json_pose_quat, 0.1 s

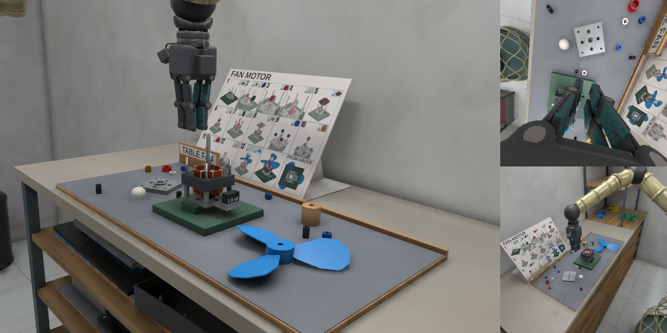R 764 -78 180, -1 0 -100, 95 -30 -1, 14. Camera 52 -647 326, 83 50 -26, 52 -85 3
{"arm": {"position": [0.764, -0.078, 0.180], "rotation": [0.002, -0.805, -0.593, 0.003], "gripper": 0.014}}

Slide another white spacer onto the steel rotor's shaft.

{"arm": {"position": [0.793, -0.041, 0.154], "rotation": [0.001, -0.818, -0.575, -0.001], "gripper": 0.022}}
